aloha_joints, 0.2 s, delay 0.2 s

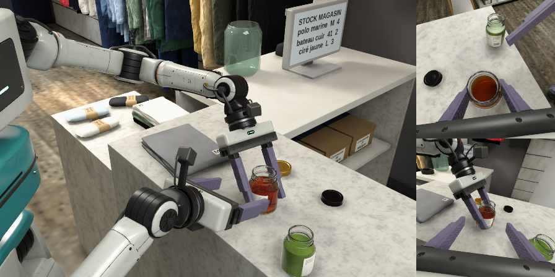R joints 36 16 -54 101 -143 44 3, 524 129 95, 49 76 -43, 84 -54 0, 104. L joints 53 48 -57 87 -99 60 -27, 585 202 30, 34 -47 -81, -81 -58 0, 70. Torso joints 389. Camera 524 -512 594, -8 86 -50, 100 9 0
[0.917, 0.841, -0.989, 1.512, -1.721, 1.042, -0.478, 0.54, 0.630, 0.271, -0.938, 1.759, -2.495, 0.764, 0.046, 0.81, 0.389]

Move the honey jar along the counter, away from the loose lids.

[0.916, 0.840, -0.989, 1.511, -1.720, 1.042, -0.479, 0.80, 0.628, 0.272, -0.939, 1.761, -2.497, 0.765, 0.047, 0.76, 0.390]
